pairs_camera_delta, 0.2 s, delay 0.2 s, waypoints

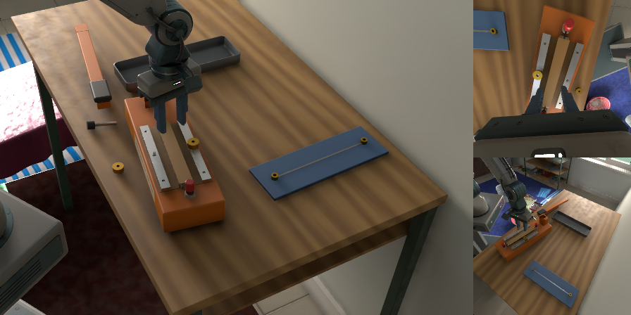R -126 -69 1213, -4 73 68, -78 40 -48, 35. Base. Camera 909, 4 -74 -68

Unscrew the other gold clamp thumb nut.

position x=+40 y=-5 z=-3 rotation rx=-1.6 ry=+25.3 rz=+23.0 | base forward=+0 left=+0 turn_left=+0.0
